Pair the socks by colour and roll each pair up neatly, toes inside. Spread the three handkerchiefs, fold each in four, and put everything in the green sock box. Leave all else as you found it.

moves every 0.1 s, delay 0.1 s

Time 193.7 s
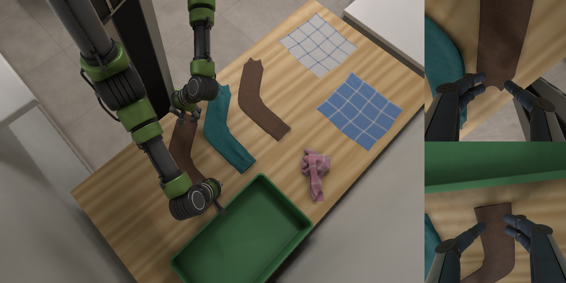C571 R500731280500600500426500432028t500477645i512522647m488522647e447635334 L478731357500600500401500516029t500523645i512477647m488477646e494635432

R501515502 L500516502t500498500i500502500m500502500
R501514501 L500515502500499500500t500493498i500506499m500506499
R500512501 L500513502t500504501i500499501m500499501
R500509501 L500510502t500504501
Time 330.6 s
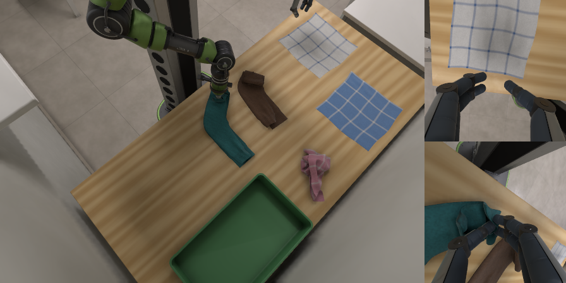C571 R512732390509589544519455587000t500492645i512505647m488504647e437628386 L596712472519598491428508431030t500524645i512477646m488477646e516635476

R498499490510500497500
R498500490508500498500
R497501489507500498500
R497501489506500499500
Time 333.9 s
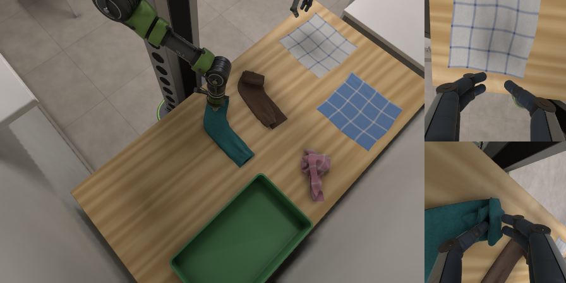C571 R509734380508591540519459589028t500477646i512522646m488522646e439628393 L596712472519598491428508431030t500524645i512477646m488477646e516635476

R499500496483500503500
R500500495483500503500m500499500
R499500495483500503500
R499501495483500503500
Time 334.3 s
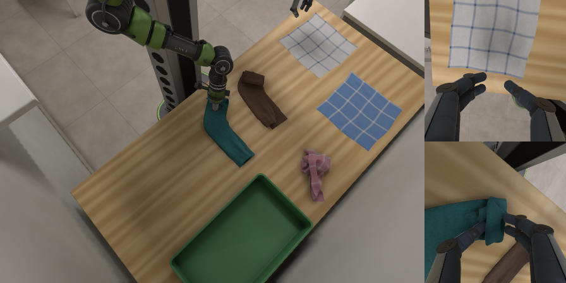C571 R509734378505597524520476595028t500477645i512522646m488523647e438628385 L596712472519598491428508431030t500524645i512477646m488477646e516635476

R499501494484500503500
R499501494483500504500
R499501494483500504500
R499500495483500503500
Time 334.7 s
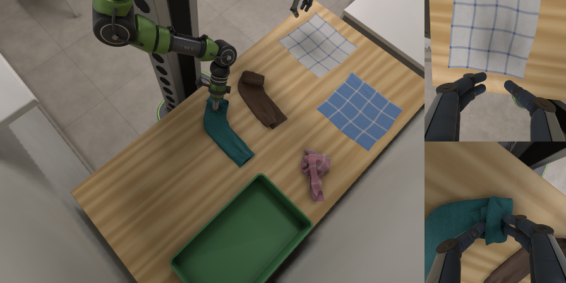C571 R509734376501600504520496598028t500477645i512522646m488522647e442630377 L596712472519598491428508431030t500524645i512477646m488477646e516635476

R499500495484500503500
R499499495485500503500
R499499495488500503500
R499499496491500502500
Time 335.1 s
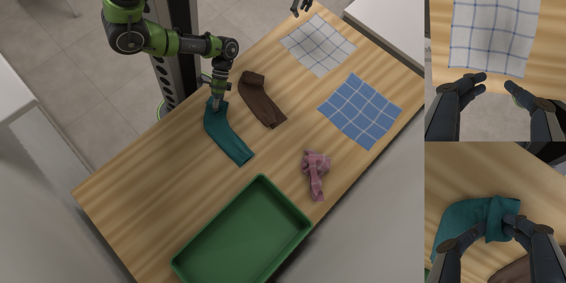C571 R508734373497598483520518596028t500477645i512522646m488522647e450632372 L596712472519598491428508431030t500524645i512477646m488477646e516635476

R499500498494500501500
hold
R499500500
hold
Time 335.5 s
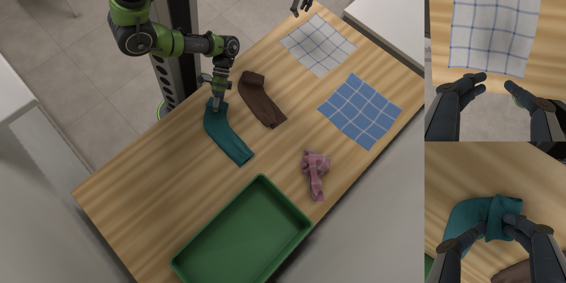C571 R508734372495597476519525595028t500477645i512522646m488522647e452633372 L596712472519598491428508431030t500524645i512477646m488477646e516635476

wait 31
R499497500t500498500i500502501m500502500
R499494500
R499490501501501500500i500501500
R499487503
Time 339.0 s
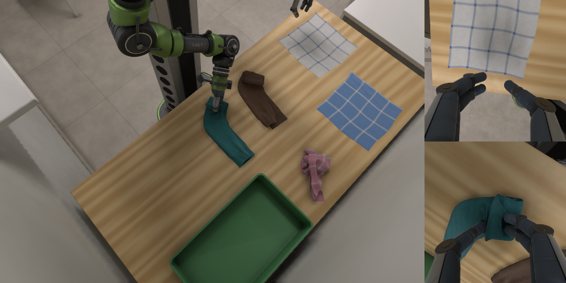C571 R508732372495597476520524595031t500475645i512524647m488524647e451632372 L596712472519598491428508431030t500524645i512477646m488477646e516635476

R500486506
R501486509
R502491512
R502496514
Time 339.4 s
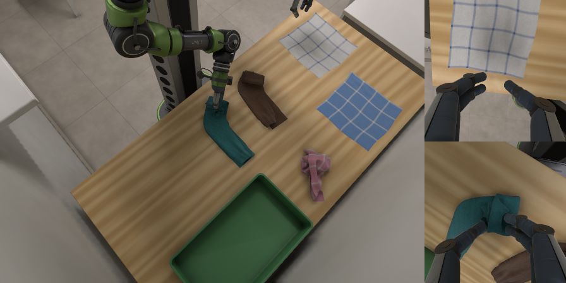C571 R508728374495597477520524595032t500475645i512523646m488524647e450632370 L596712472519598491428508431030t500524645i512477646m488477646e516635476

R502499513
R502501511
hold
R500501503
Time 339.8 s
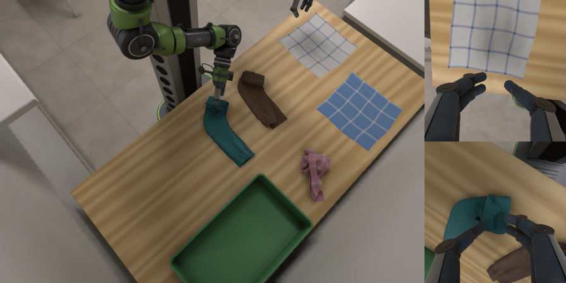C571 R509728378495597477520524595032t500475645i512523646m488524647e453633370 L596712472519598491428508431030t500524645i512477646m488477646e516635476

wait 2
R500502501
R500506502501500500500
R500511502
R500514502502499499500
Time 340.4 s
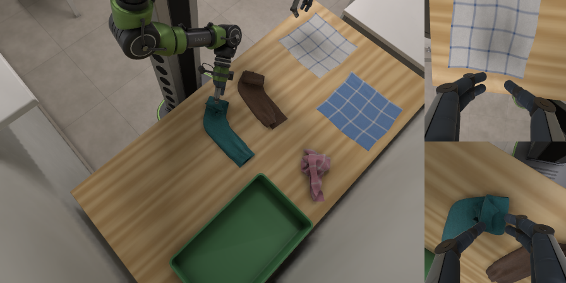C571 R509729379495597477520523595032t500475645i512523646m488524647e454633370 L596712472519598491428508431030t500524645i512477646m488477646e516635476

R500517502
R500517502502499499500
R499515501
R499511500501500500500
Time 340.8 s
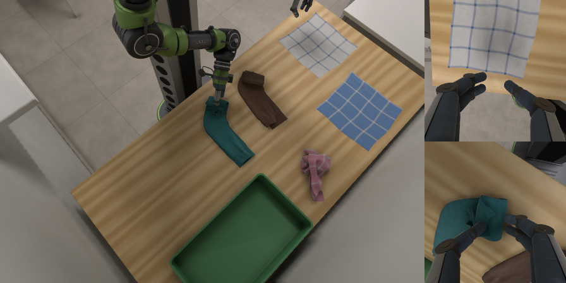C571 R509735379496598479519522596032t500475645i512523646m488524647e456634372 L596712472519598491428508431030t500524645i512477646m488477646e516635476

hold
hold
R500501501
hold
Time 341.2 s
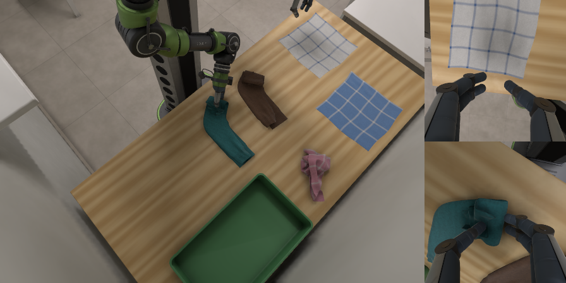C571 R509737379496598479520521596032t500475645i512523646m488524647e457634372 L596712472519598491428508431030t500524645i512477646m488477646e516635476

hold
R499500500
hold
hold
hold
R499500500
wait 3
R499500500
R499501500
hold
R499502500
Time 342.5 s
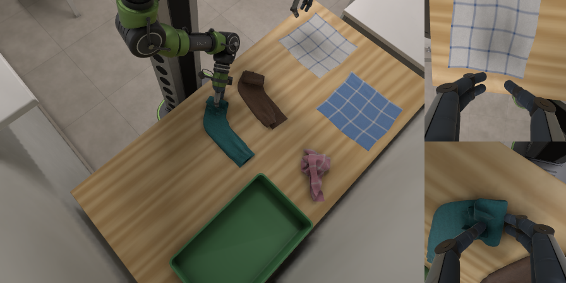C571 R509737379496598479519521596032t500475645i512523646m488524647e457634372 L596712472519598491428508431030t500524645i512477646m488477646e516635476

hold
hold
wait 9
Rt500505500i500495500m500494500
R500501499
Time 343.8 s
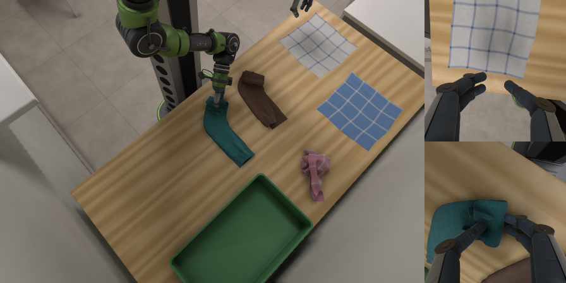C571 R509738379496598479519521596032t500475645i512523646m488524647e457634372 L596712472519598491428508431030t500524645i512477646m488477646e516635476

R500502499t500505500m500494500
Rt500505500i500495500m500494500
Rt500505500i500495500m500494500
Rt500506500i500495500m500494500
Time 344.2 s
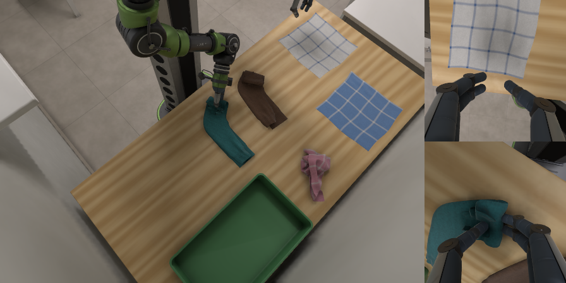C571 R509738379496598479520521596020t500479646i512518647m488516647e457634373 L596712472519598491428508431030t500524645i512477646m488477646e516635476

Rt500501499i500495500m500494499
R499502501i500495500m500493499
Ri500495500
Ri500495500m500495500
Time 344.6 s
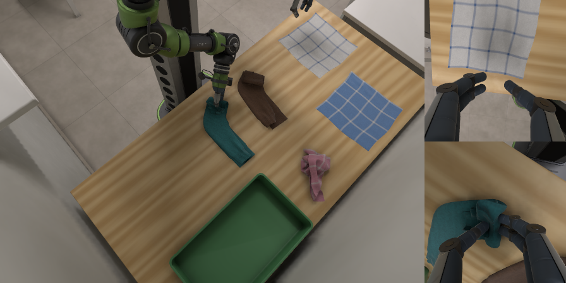C571 R509738379496598479520521596015t500480646i512513647m488511647e457634373 L596712472519598491428508431030t500524645i512477646m488477646e516635476

Rt500500501i500495500m500495500
Ri500494500m500495500
Ri500494500m500494500
R499502500i500494500m500494500
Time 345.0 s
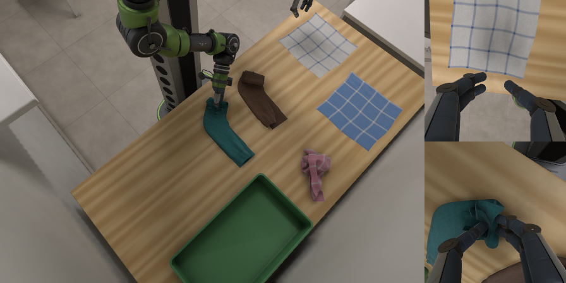C571 R509738379496598479519521596010t500479646i512507647m488505647e457634373 L596712472519598491428508431030t500524645i512477646m488477646e516635476

Rt500504499i500497499m500497499
Rt500515495i500490495m500490495
Rt500524490i500484491m500484491
Rt500527487i500481489m500481489
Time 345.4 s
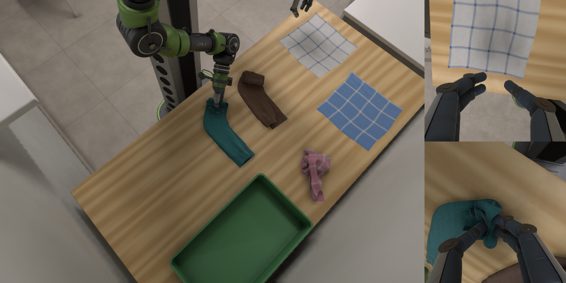C571 R509738379496598479519522596003t500482645i512502646m488501646e458634373 L596712472519598491428508431030t500524645i512477646m488477646e516635476

hold
hold
Rt500523489
hold
R500502500
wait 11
R499499500504500499500
R499496500507500499500
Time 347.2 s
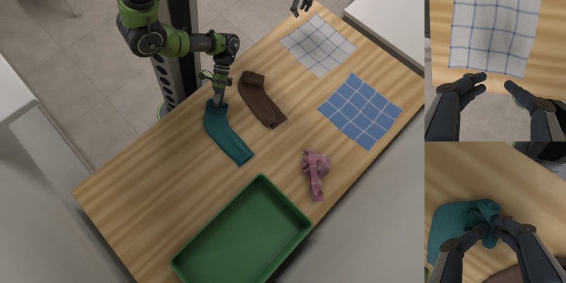C571 R509738379496598480520521596000t500483644i512501646m488500646e457634373 L596712472519598491428508431030t500524645i512477646m488477646e516635476

R499492498511501498500
R499490498514501497500
R499488496516500496500
R499488496517500496500
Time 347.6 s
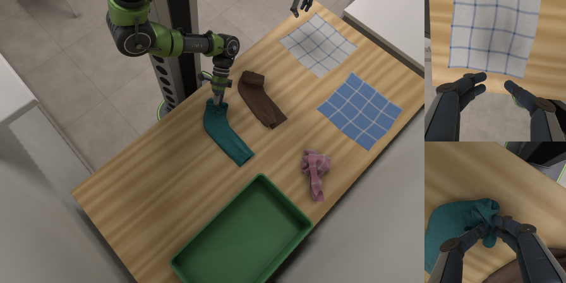C571 R509736379498600492521508597000t500484644i512501646m488500646e451632372 L596712472519598491428508431030t500524645i512477646m488477646e516635476

R499488495518499496500
R498489494518499496500
R498490493518498496500
R498491493518498496500
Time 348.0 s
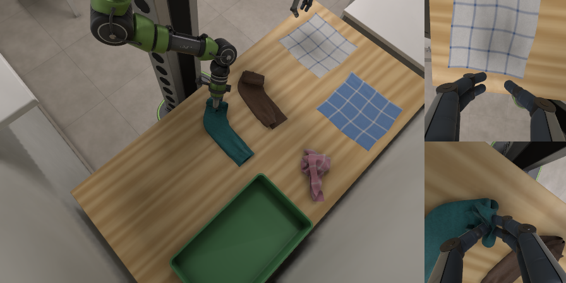C571 R509732377503599516519484597000t500484644i512501646m488500646e438628381 L596712472519598491428508431030t500524645i512477646m488477646e516635476

R498493492518498496500
R498495491518498496500
R498496490518497497500
R498497489518497497500
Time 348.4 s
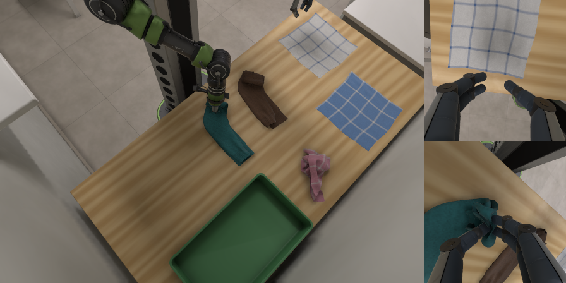C571 R508730375506594535516465592000t500485644i512501646m488500646e437627394 L596712472519598491428508431030t500524645i512477646m488477646e516635476

R498498489517497497500
R498498488515497497500
R498499490513497498500
R498499492510497499500
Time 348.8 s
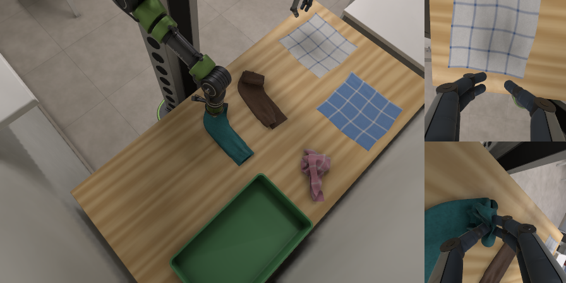C571 R508729372508585553512447584000t500485644i512501646m488500646e447629405 L596712472519598491428508431030t500524645i512477646m488477646e516635476

R498500495
hold
R499500500501500500500
hold
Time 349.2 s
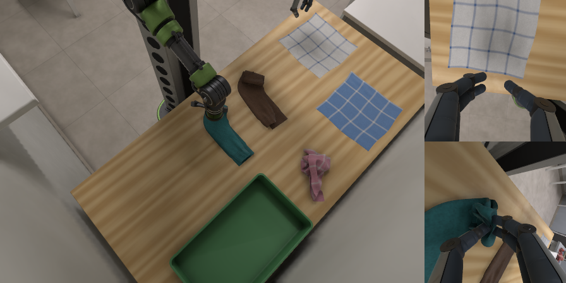C571 R507729370507581559510441580000t500485644i512501646m488500646e453631406 L596712472519598491428508431030t500524645i512477646m488477646e516635476

hold
hold
R500499498502499500500
R499498496504498500500
R499498492506497499500
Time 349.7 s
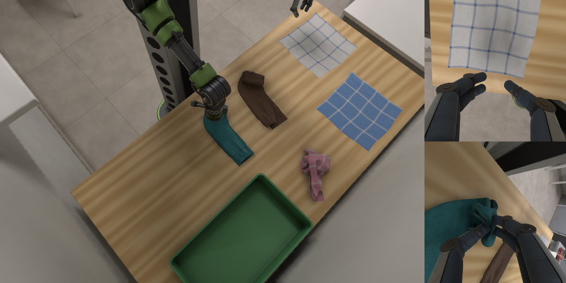C571 R507729370507580560509440579000t500485644i512501646m488500646e455631406 L596712472519598491428508431030t500524645i512477646m488477646e516635476

R498498490509496499500
R498499487510495499500
R498500486511495499500
R498502484510494500500
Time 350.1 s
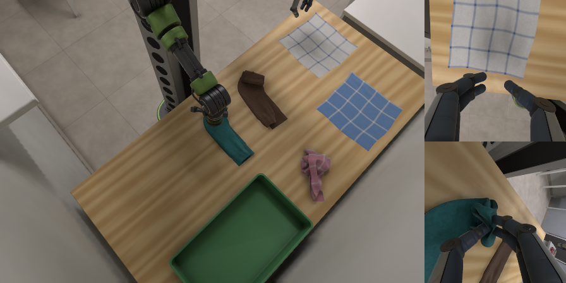C571 R507728367505573568505432573000t500485644i512501646m488500646e462633402 L596712472519598491428508431030t500524645i512477646m488477646e516635476

R499504484509493500500
R499504485507493500500
R499504488505495500500
R499503493503497500500
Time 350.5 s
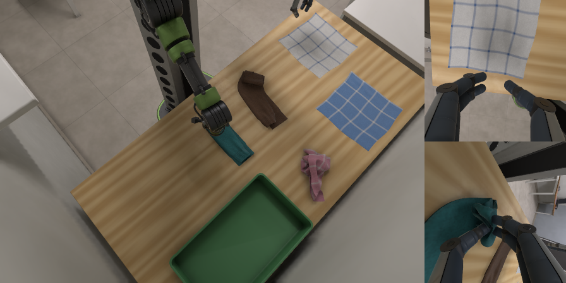C571 R507729363500566575500425566000t500485643i512501646m488500646e467635396 L596712472519598491428508431030t500524645i512477646m488477646e516635476

hold
hold
hold
hold
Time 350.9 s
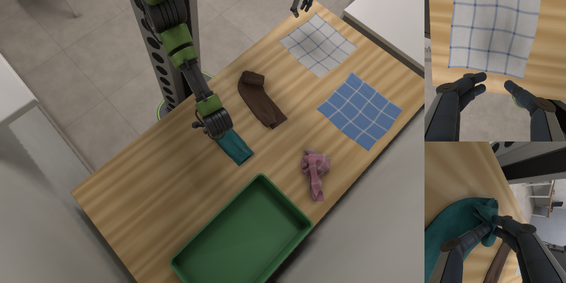C571 R506730361498564577499423564000t500485643i512501646m488500646e469636393 L596712472519598491428508431030t500524645i512477646m488477646e516635476

hold
hold
R500500501
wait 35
R499501501494500500500
R499502501487500500500
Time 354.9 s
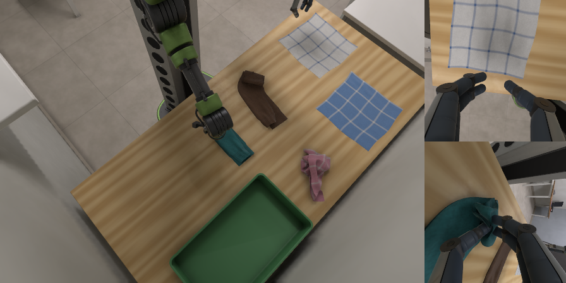C571 R507730361498565576499424565000t500485643i512501646m488500646e469635393 L596712472519598491428508431030t500524645i512477646m488477646e516635476

R499503502481500499500
R500503502481500499500
R500502502486500499500
hold
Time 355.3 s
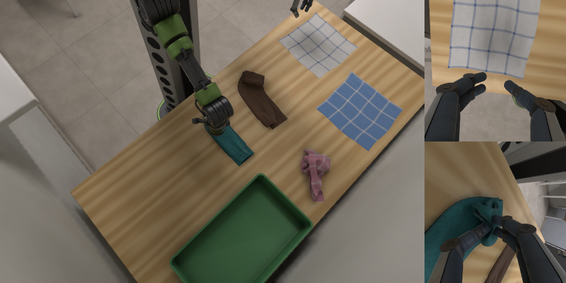C571 R507731361498578562498438578000t500485643i512501646m488500646e462634401 L596712472519598491428508431030t500524645i512477646m488477646e516635476

hold
hold
hold
hold
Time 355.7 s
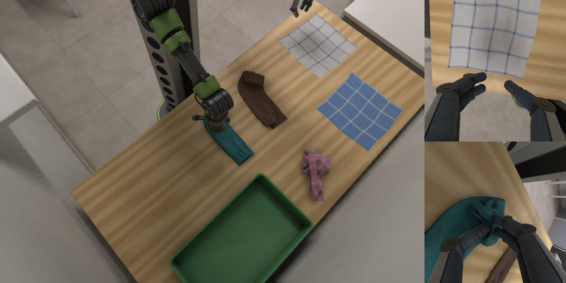C571 R507731361499581559498441581000t500485644i512501646m488500646e461633401 L596712472519598491428508431030t500524645i512477646m488477646e516635476

R499500500497500500500t500519491i500486492m500486491
R499500500494500499500t500508497i500500498m500501497
R499501500490499499500t500495501i500517501m500517500
R500502499488499499500t500490502i500520501m500522501
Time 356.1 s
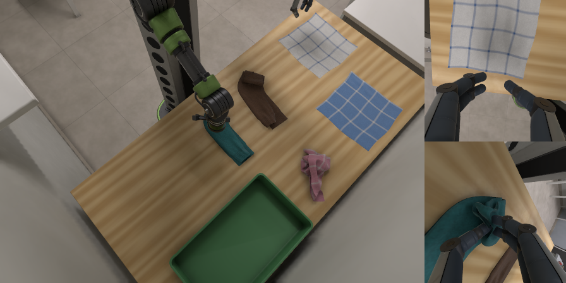C571 R507732361499582557498443582000t500485643i512502646m488502646e460633402 L596712472519598491428508431030t500524645i512477646m488477646e516635476

R500503499485499500500t500487503i500521501m500522501
R500503499483499500500t500493501i500511500m500512500
R499503499482499499500m500504500
R499502498482499499500
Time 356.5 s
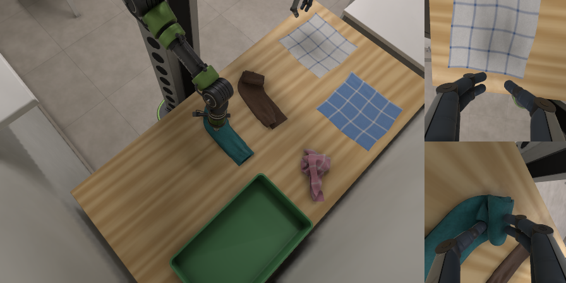C571 R507733360498590543497457590032t500475646i512524646m488524646e454631404 L596712472519598491428508431030t500524645i512477646m488477646e516635476

R499501498482499498500
R500501498482499499500t500502500i500499500m500499500
R500501498482499499500t500506498i500496499m500497499
R501501498482499499500t500507498i500495499m500495499
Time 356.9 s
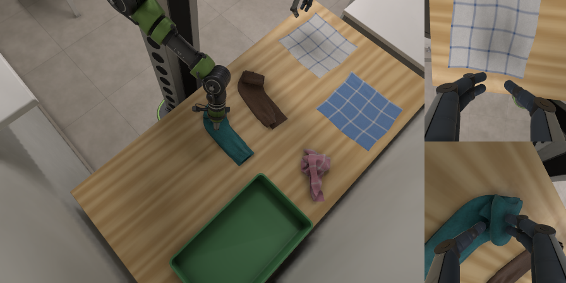C571 R506733359499597523495477597032t500475645i512525646m488524646e445629402 L596712472519598491428508431030t500524645i512477646m488477646e516635476

R500500498482499498500t500505499m500496499
R500500499483499498500t500501500i500498500m500498500
R500499498483499498500t500499501
R501499499485499498500i500500501m500500501
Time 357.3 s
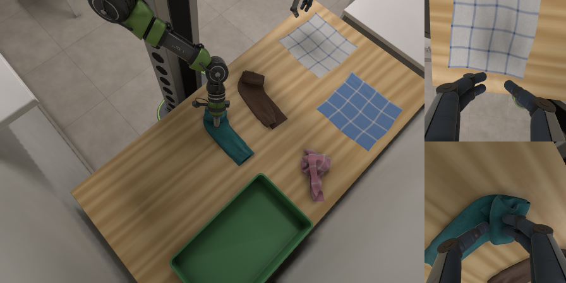C571 R507734358500600502494498600022t500481644i512520645m488521645e438628394 L596712472519598491428508431030t500524645i512477646m488477646e516635476

R501499499487499499500m500501501
R501499499490499499500t500499501
Rt500495501i500503501m500504501
R500499500497500500500
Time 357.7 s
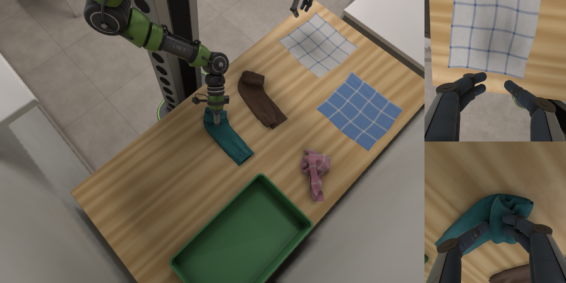C571 R507733357501599484493516598025t500479645i512521646m488521646e437628383 L596712472519598491428508431030t500524645i512477646m488477646e516635476

R500500500499500500500i500503500m500504500
hold
hold
hold
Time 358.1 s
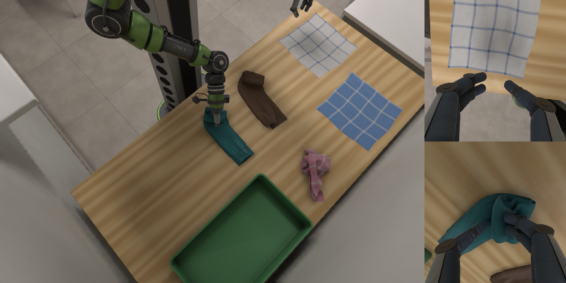C571 R507733357501598483493517598032t500475645i512524646m488525647e437628383 L596712472519598491428508431030t500524645i512477646m488477646e516635476

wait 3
Rm500500501
hold
hold
R499496501t500498500i500502500m500501500
R499492501t500494500i500506500m500507500
R499487501t500494500m500508499
R500484503499500500500m500506500
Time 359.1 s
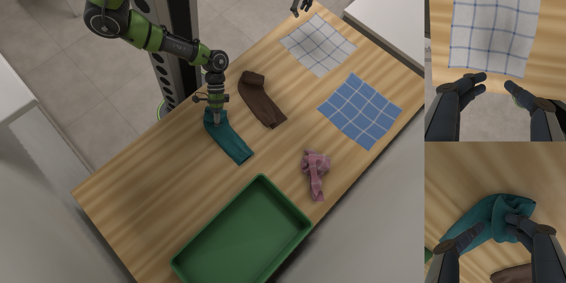C571 R507731357501598483493517598041t500471646i512528647m488529647e436628382 L596712472519598491428508431030t500524645i512477646m488477646e516635476

R499483509498500500500m500501500
R499485515497500500500
R500490519
R500496520498500500500
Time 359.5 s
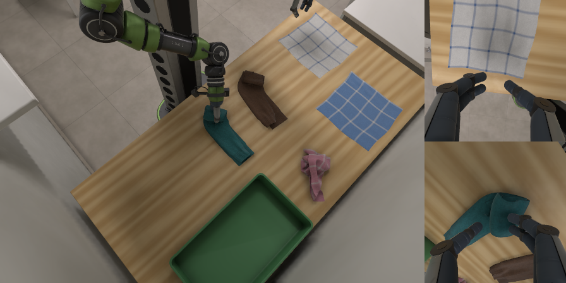C571 R507726360501598480493520598044t500469646i512530647m488531647e434627378 L596712472519598491428508431030t500524645i512477646m488477646e516635476

R501499518
R500501514
R500501509
hold
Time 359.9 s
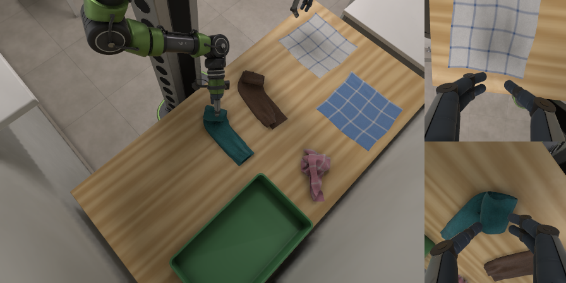C571 R507726366501598479493521597044t500469646i512530647m488530647e438627369 L596712472519598491428508431030t500524645i512477646m488477646e516635476

hold
hold
hold
R499499497502503500500t500501500i500499500m500499500
R498498494504506499500t500508498i500494499m500494499
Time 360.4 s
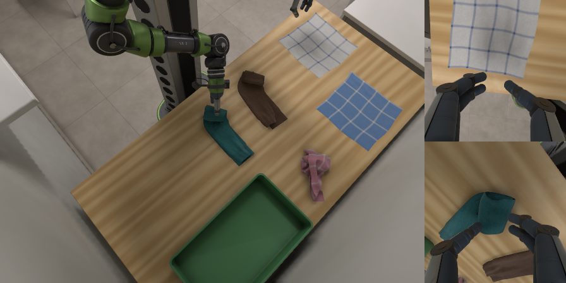C571 R507726366501598479493521598044t500469646i512530647m488530647e438627369 L596712472519598491428508431030t500524645i512477646m488477646e516635476

R497498489508510500500t500503500i500497500m500496500
R496498485511513500500t500506499i500495499m500495499
R495501482514514500500t500514496i500489497m500488497
R495503480515513498500t500503500i500498500m500497500
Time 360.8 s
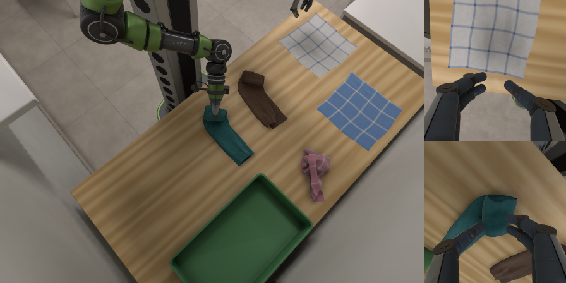C571 R506726362499600491507509599028t500478644i512523645m488523646e434627382 L596712472519598491428508431030t500524645i512477646m488477646e516635476

R495504482513510498500t500496502i500502501m500502501
R497504485510508498500i500505502
R498503490
hold
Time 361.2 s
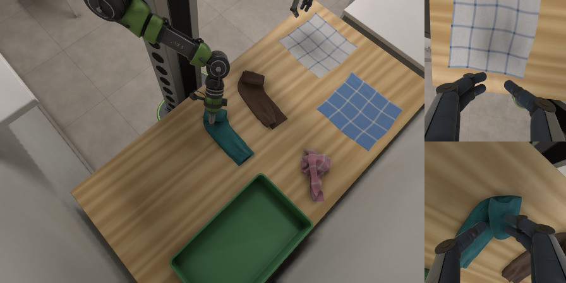C571 R505727357501600504516496599032t500475646i512524646m488524646e436627396 L596712472519598491428508431030t500524645i512477646m488477646e516635476

hold
R499500500
hold
hold
